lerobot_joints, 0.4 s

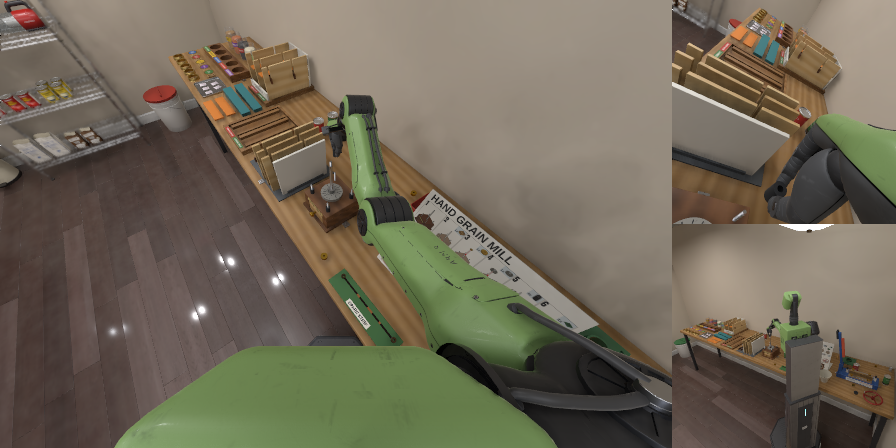R joints 54 -13 52 -71 -12, 725 0 231, 0 0 -100, 94 35 0, 4, tips 16 33 124, 16 59 125, 7 44 67, -10 42 59. Torso joints 855. Base. Head 0 58. Camera 118 0 736, 53 0 -85, 0 -100 0
{"j1.pos": 54.5, "j2.pos": -12.8, "j3.pos": 52.3, "j4.pos": -71.0, "j5.pos": -12.3, "grip.pos": 4, "thumb_x.pos": 15.6, "thumb_y.pos": 32.6, "thumb_z.pos": 123.8, "index_x.pos": 15.7, "index_y.pos": 58.6, "index_z.pos": 125.4, "middle_x.pos": 6.7, "middle_y.pos": 44.3, "middle_z.pos": 66.6, "ring_x.pos": -10.0, "ring_y.pos": 42.1, "ring_z.pos": 59.4, "t1.pos": 854.8, "forward.pos": 0.0, "left.pos": 0.0, "turn_left.pos": 0.0, "pan.pos": 0.0, "tilt.pos": 57.9}

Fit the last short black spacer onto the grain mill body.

{"j1.pos": 54.8, "j2.pos": -12.9, "j3.pos": 52.6, "j4.pos": -71.6, "j5.pos": -12.2, "grip.pos": 0, "thumb_x.pos": 15.6, "thumb_y.pos": 37.7, "thumb_z.pos": 123.2, "index_x.pos": 16.7, "index_y.pos": 53.5, "index_z.pos": 124.4, "middle_x.pos": 6.7, "middle_y.pos": 44.2, "middle_z.pos": 66.7, "ring_x.pos": -10.0, "ring_y.pos": 42.1, "ring_z.pos": 59.5, "t1.pos": 812.0, "forward.pos": 0.2, "left.pos": 0.0, "turn_left.pos": 0.0, "pan.pos": 0.0, "tilt.pos": 57.9}
